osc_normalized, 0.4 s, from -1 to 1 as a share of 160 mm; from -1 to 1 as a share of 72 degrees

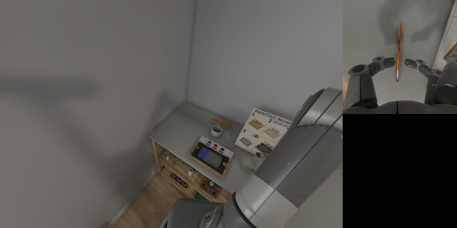R 385 -359 43, 9 -6 -99, 82 -56 11, 22, tips 0 -24 158, 30 125 157, 0 21 160, -30 125 157. Base. Camera 22 167 807, 73 9 -68, 12 -99 0

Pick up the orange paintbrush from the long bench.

[-0.002, -0.009, -0.173, 0.000, 0.000, 0.004, 0.71, 0.000, 0.000, 0.000, 0.000, 0.000, 0.000, 0.000, 0.000, 0.000, 0.000, 0.000, 0.000, 0.000, 0.000, 0.000]
